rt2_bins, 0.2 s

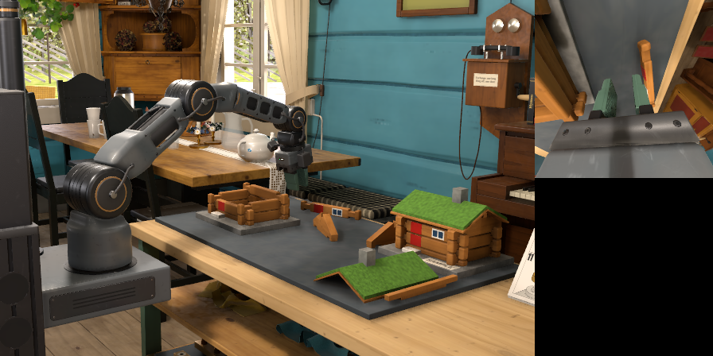R 679 90 103, 19 3 -98, 97 17 19, 27. Base. Camera -503 -1430 487, 57 80 -19, 82 -58 0

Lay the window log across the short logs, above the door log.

0 153 117 114 130 114 140 181 128 128 128
